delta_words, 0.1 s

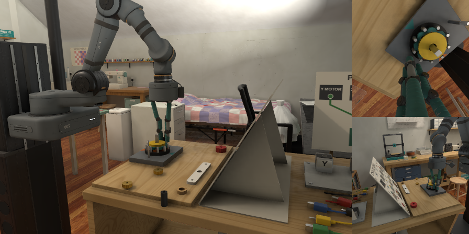R -45 266 923, 0 100 0, -48 0 -88, 15. Base. Camera 330, 0 20 98, 100 2 0

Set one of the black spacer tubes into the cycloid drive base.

R down 1 tipaway 0 close 4 B500500500
